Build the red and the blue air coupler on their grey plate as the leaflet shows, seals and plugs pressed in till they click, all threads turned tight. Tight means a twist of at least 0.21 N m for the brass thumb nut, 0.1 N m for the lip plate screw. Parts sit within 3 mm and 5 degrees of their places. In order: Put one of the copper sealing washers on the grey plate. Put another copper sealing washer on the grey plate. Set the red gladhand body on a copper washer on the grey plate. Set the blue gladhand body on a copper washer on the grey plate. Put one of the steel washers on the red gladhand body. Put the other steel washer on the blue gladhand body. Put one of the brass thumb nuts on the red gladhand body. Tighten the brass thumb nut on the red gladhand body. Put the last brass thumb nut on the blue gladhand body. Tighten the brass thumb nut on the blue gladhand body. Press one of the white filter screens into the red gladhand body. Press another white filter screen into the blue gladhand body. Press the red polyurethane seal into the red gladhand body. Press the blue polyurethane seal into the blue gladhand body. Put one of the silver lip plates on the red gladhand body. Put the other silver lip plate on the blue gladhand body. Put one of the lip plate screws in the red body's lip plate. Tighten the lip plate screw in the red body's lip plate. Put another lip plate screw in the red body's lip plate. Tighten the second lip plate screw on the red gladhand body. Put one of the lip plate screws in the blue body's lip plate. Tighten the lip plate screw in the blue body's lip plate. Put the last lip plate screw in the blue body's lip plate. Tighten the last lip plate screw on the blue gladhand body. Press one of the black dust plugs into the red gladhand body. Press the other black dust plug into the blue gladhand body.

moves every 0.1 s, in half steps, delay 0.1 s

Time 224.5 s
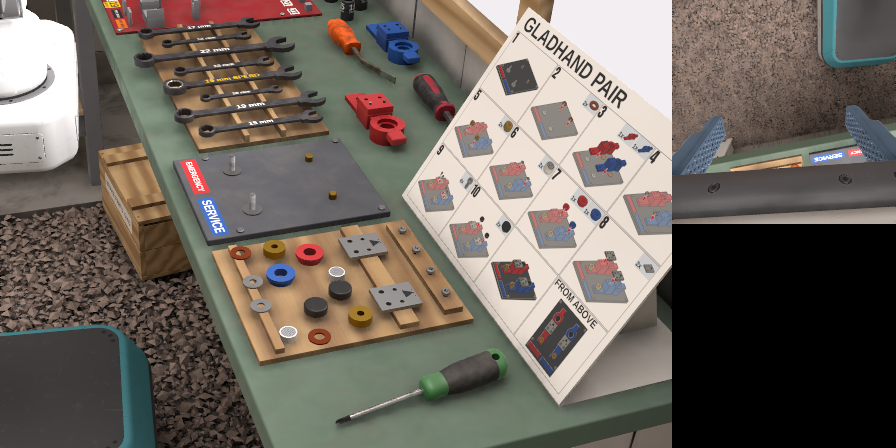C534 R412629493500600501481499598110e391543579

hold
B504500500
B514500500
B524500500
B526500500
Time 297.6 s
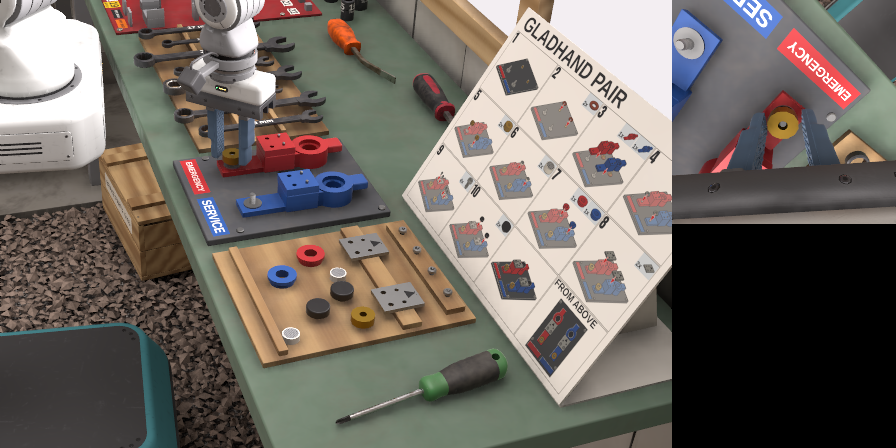C534 R474686558500600500405500532032e430549582

R500500500498378500500
R500498500500378500500
R500500500500396500489
R500500500500478500500
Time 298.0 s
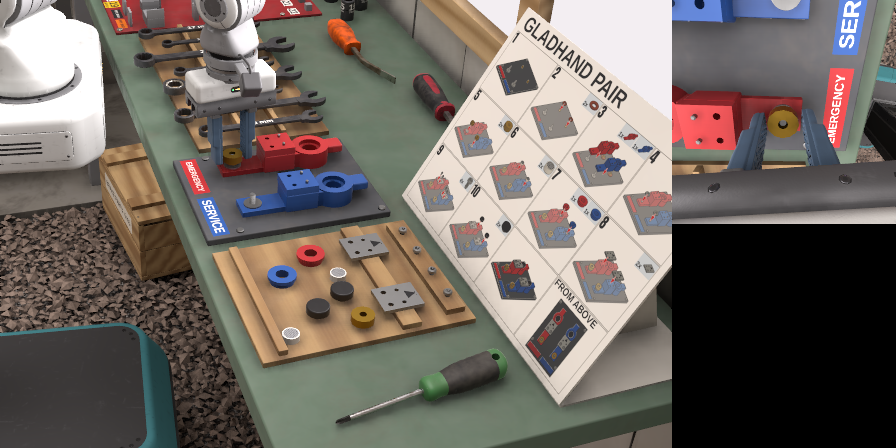C534 R474686558500600500419500441032e430549581

R500500500500564500500
R498500498500612500500
R498500498500622500500
R498500498502622500500
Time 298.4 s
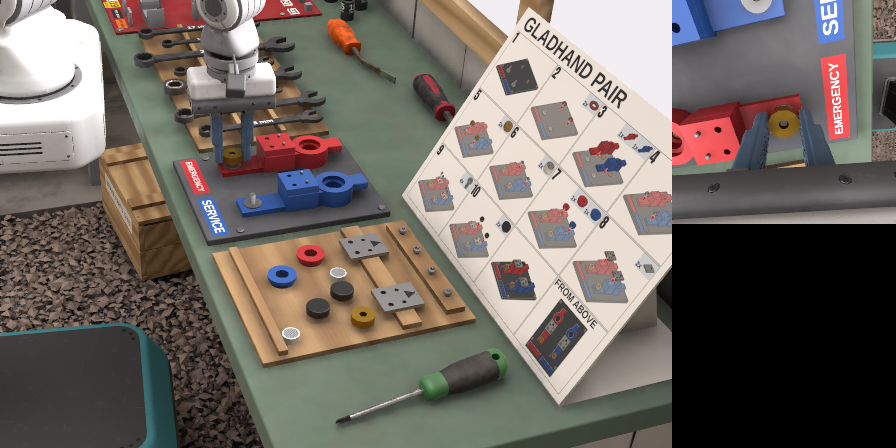C534 R475686558500600500401500489026e430549582

R498500498502622500500
R498500498500624500500
R498500498500624500500
R498500500500622500500
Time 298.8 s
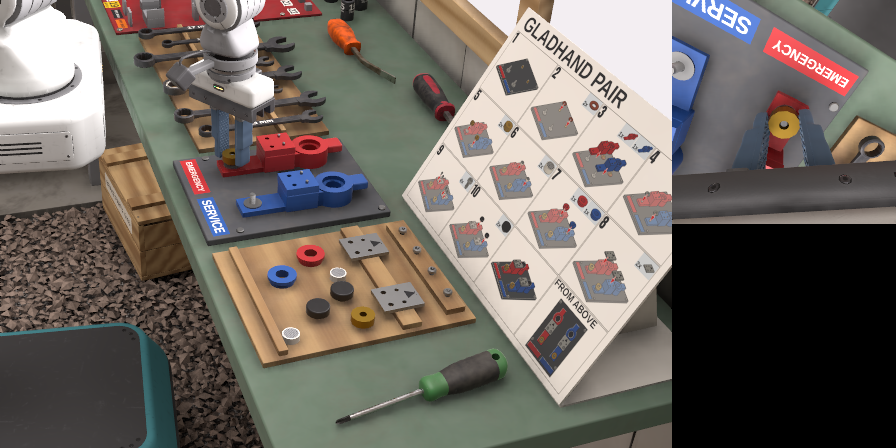C534 R474686558501600500436500577026e430549582

R498500500502620500500
R498500500502620500500
R500500500502622500500
R500500500502622500500
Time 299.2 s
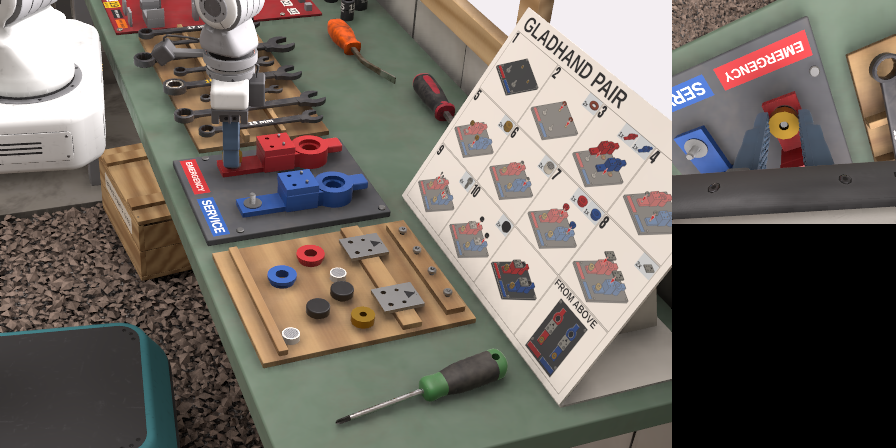C534 R474686558500600500518500598025e430549582

R500500500502622500500
R500500498502620500500
R500500498502620500500
R500500498502622500500
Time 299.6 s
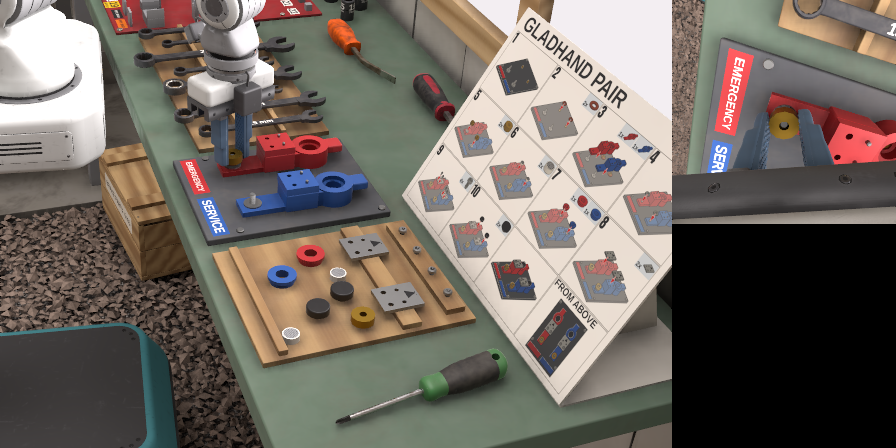C534 R474686558500600500581500559025e431549582

R498500498502622500500
R498500498502622500500
R498500498500622500500
R498500498500620500500
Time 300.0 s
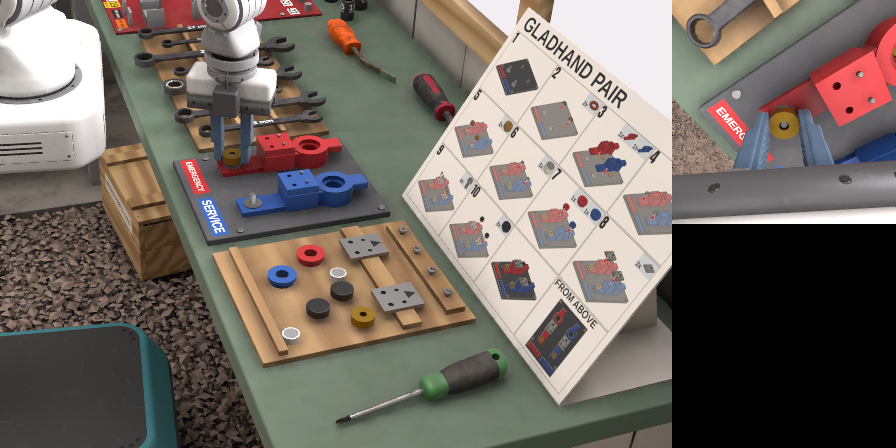C534 R475686558500600500597500475025e431549581

R498500498500620500500
R498500498500622500500
R498500498500622500500
R496500499500620500500
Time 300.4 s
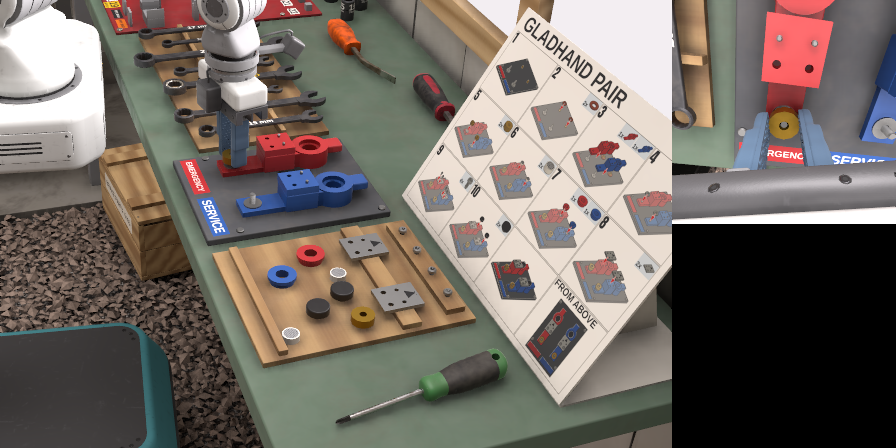C534 R475686558500600500533500405025e431549581

R496500499500604500510
R496500499500524500507
R496500499500436500500
R498500500500390500500
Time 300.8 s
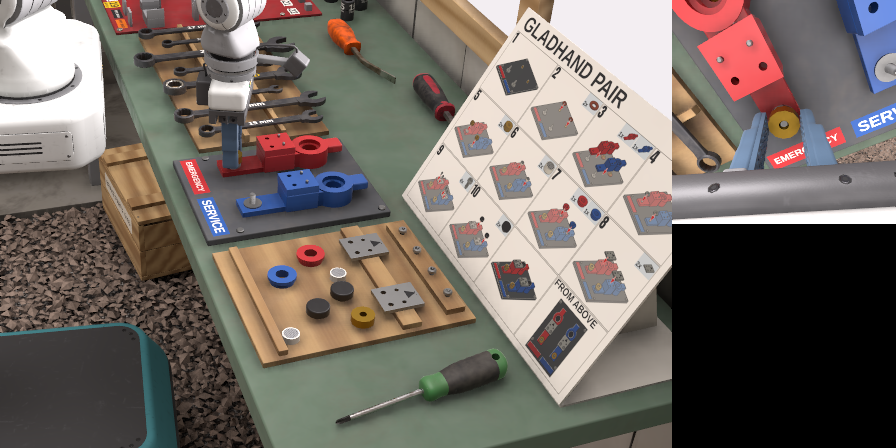C534 R474686558500600500513500401033e431549581

R500500500500380500500
R500500500500378500500
R500498500500378500500
R500498500498380500500
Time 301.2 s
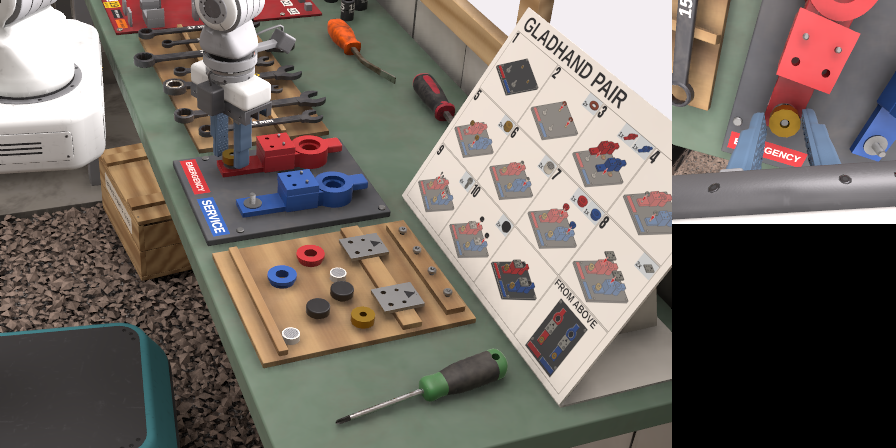C534 R474686558500600501584500446032e431549581

R500500500498380500500
R500500500500380500500
R500500500500378500500
R500500500500378500500
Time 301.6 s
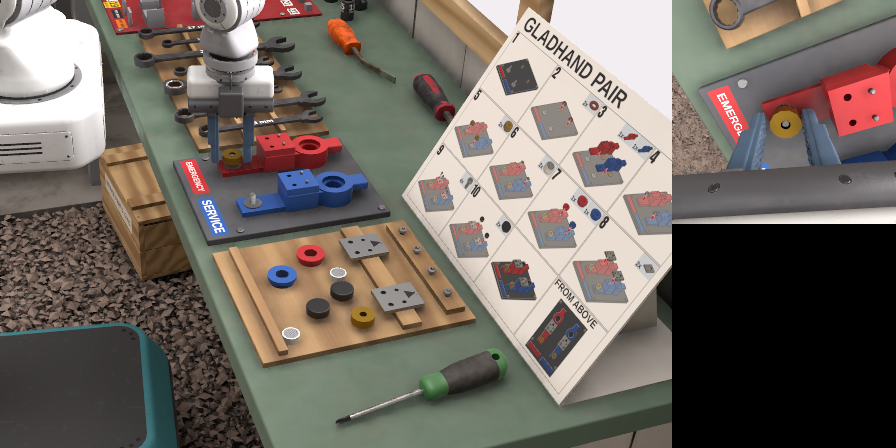C534 R474686558500600500595500530032e431549581

R500500500500380500500
R500500500500380500500
R500500500498380500500
R500500500498378500500
